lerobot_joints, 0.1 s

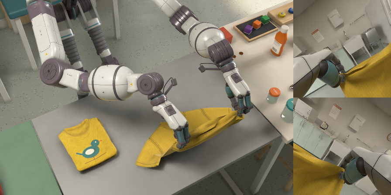R joints 93 17 -51 71 16 -64 45, 1044 -63 237, 37 -2 -93, 93 -3 37, 0, tips 23 51 152, 31 71 154, 5 69 154. L joints 85 22 -29 71 22 -59 19, 1051 225 237, 37 -1 -93, -93 4 -37, 0, tips 21 -50 152, 30 -70 154, 6 -68 153. Torso joints 419. Base. Camera 1600 -558 1432, -53 33 -78, 53 85 -1
{"right_j1.pos": 93.5, "right_j2.pos": 17.2, "right_j3.pos": -51.3, "right_j4.pos": 71.1, "right_j5.pos": 15.8, "right_j6.pos": -63.6, "right_j7.pos": 45.2, "right_grip.pos": 0, "right_thumb_x.pos": 22.8, "right_thumb_y.pos": 51.4, "right_thumb_z.pos": 151.8, "right_index_x.pos": 30.8, "right_index_y.pos": 71.2, "right_index_z.pos": 154.4, "right_middle_x.pos": 5.0, "right_middle_y.pos": 68.8, "right_middle_z.pos": 153.5, "left_j1.pos": 85.1, "left_j2.pos": 21.6, "left_j3.pos": -29.0, "left_j4.pos": 71.2, "left_j5.pos": 22.3, "left_j6.pos": -59.5, "left_j7.pos": 18.7, "left_grip.pos": 0, "left_thumb_x.pos": 21.4, "left_thumb_y.pos": -50.0, "left_thumb_z.pos": 151.7, "left_index_x.pos": 29.8, "left_index_y.pos": -69.9, "left_index_z.pos": 154.2, "left_middle_x.pos": 6.4, "left_middle_y.pos": -68.2, "left_middle_z.pos": 152.9, "t1.pos": 419.4, "forward.pos": 0.0, "left.pos": 0.0, "turn_left.pos": 0.0}

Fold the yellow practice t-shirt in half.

{"right_j1.pos": 94.6, "right_j2.pos": 17.5, "right_j3.pos": -50.6, "right_j4.pos": 71.8, "right_j5.pos": 14.4, "right_j6.pos": -62.2, "right_j7.pos": 45.0, "right_grip.pos": 0, "right_thumb_x.pos": 25.4, "right_thumb_y.pos": 79.1, "right_thumb_z.pos": 138.9, "right_index_x.pos": 28.8, "right_index_y.pos": 50.2, "right_index_z.pos": 145.4, "right_middle_x.pos": 5.9, "right_middle_y.pos": 60.9, "right_middle_z.pos": 149.6, "left_j1.pos": 86.0, "left_j2.pos": 21.5, "left_j3.pos": -28.4, "left_j4.pos": 72.1, "left_j5.pos": 21.2, "left_j6.pos": -58.0, "left_j7.pos": 19.0, "left_grip.pos": 0, "left_thumb_x.pos": 25.6, "left_thumb_y.pos": -77.1, "left_thumb_z.pos": 139.3, "left_index_x.pos": 29.5, "left_index_y.pos": -50.7, "left_index_z.pos": 145.9, "left_middle_x.pos": 6.7, "left_middle_y.pos": -61.0, "left_middle_z.pos": 149.2, "t1.pos": 419.6, "forward.pos": 0.1, "left.pos": 0.0, "turn_left.pos": 0.0}
